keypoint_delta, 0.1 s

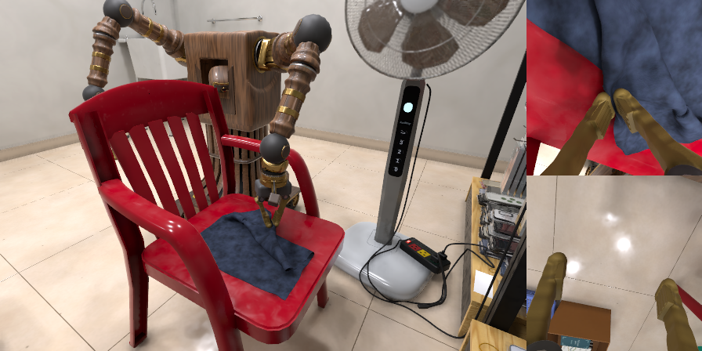R -577 374 1001, 0 100 0, 83 0 -56, 100. L 23 439 648, -2 100 0, -97 -2 -25, 2. Camera 826, 0 42 91, 100 0 0

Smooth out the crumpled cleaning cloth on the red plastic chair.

R500500500500500500500500500 L499471504505501501496500499
